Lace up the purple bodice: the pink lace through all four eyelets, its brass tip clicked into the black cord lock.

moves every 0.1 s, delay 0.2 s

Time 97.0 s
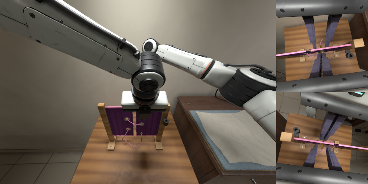C536 R504580326486593466401486500032e568531300 L504581314500594534600500500005e440482274 E500535

R504473508499510500500 L500495483e499491491
R507464509497517500500 L497487486501505499500
R510457509496522500500 L492480489501511499500
R510455507496525500500e509477494 L486473493502517499500
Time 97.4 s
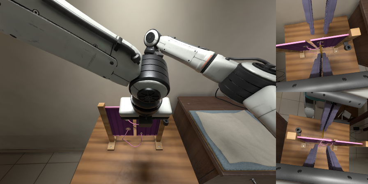C536 R505570329483593467402486511032e567526299 L504580306500594535600500499005e438478270 E500535

R510455506495526500500 L481468496504523499500
R508461501493526502500 L479466496505527498500
R504468495491525504500 L478466495504528498500e437516486
R502475490490525506500 L479467496504528498500
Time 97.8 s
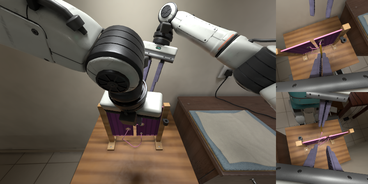C536 R510550332470590469413487548032e572517296 L497567303514592538595498470005e415479265 E500535

R500479486490525507500 L481467497505528498500
R500481485489524507500e537504489 L485471499505527495500
R500481485489524508500e537503487 L490474503505527493500
R497480485489524509500 L494476505505527491500
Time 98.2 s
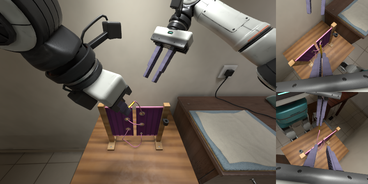C536 R510539327450582472439490579032e587518293 L488552301534588534574498432005e390492260 E500535

R493480483489523510500 L497477506505526489500
R483479477491522512500 L498478506505526488500
R472478471494520515500 L498478506506526488500e487526502
R466482469496517516500e527506481 L497479505506524488500e493520504
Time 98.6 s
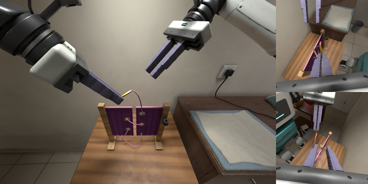C536 R508530320431570482472497596032e602521285 L486542303558579522541495409005e379508260 E500535

R465487472497514515500e519503485 L497481504505522489500e497517507
R470496481498509510500 L498487503503516493500
R477505491499504505500 L499492502502509496500
R484508497 L500496501502504498500
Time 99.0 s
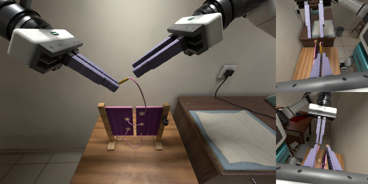C536 R493523307415553498497499600032e611522279 L484533306575566504507498400005e377515262 E500535

R490508499500500501500
R495505500
L500500500500500500500
hold
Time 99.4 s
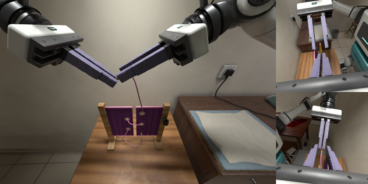C536 R487526306413550499499500600032e609523281 L484531306577564501501500400005e377515263 E500535

hold
R500500500500500502500
R501501500500500505500
R501502500500500507500
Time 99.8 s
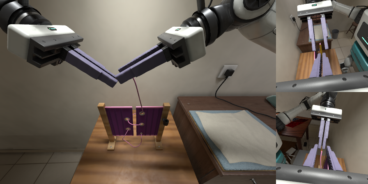C536 R487526306413549499499500600032e610524281 L484531306577564500501500400005e377515263 E500535

R501502500499501508500
R501501499500500508500
R501500499500500506468
hold
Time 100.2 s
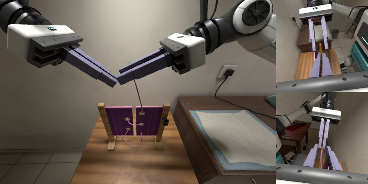C536 R487527306408540500500500600032e613531279 L484531306577564501501500400005e377515263 E500535

hold
hold
hold
hold
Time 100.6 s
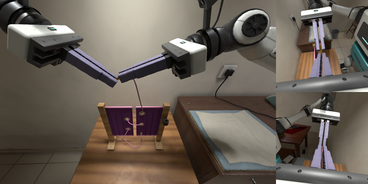C536 R488527306407536500500500600005e614532278 L484531306577564500501500400005e377515263 E500535

L500501500500500500527
hold
hold
L500500500
hold
